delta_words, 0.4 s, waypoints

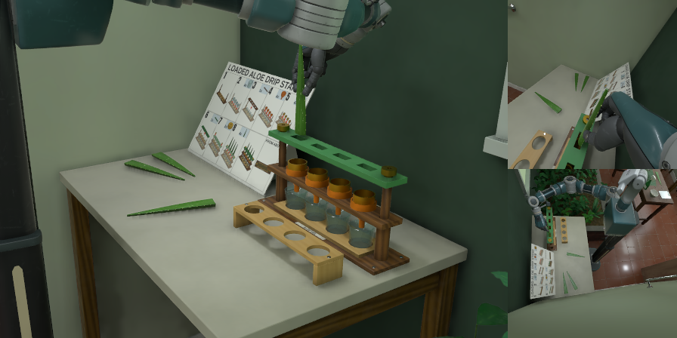R 110 293 1298, -29 94 -16, -53 -2 85, 9, tips 14 30 125, 15 65 125, 7 43 70, -10 41 62, -21 40 56. Base. Camera 595, 0 35 94, 100 -1 0

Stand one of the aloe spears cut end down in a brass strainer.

R left 1 down 37 near 1 tipleft 1 close 9t500503499i500497499m500500500r500500499l500500500 B500500500
